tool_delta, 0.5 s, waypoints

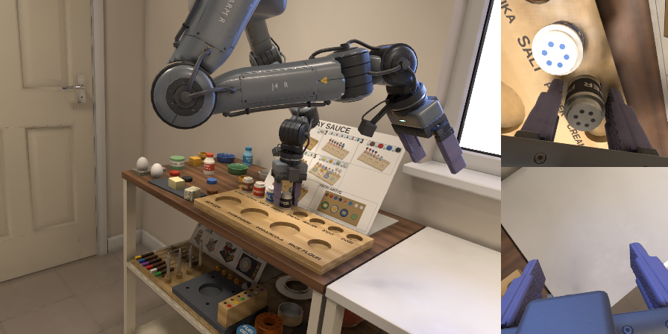R 370 158 717, 61 79 9, 25 -9 -96, 94. L 141 406 1082, 0 100 0, 98 0 22, 46. Base. Camera 453, 2 27 96, 100 -9 0

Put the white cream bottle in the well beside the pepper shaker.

R500500500 L503499469
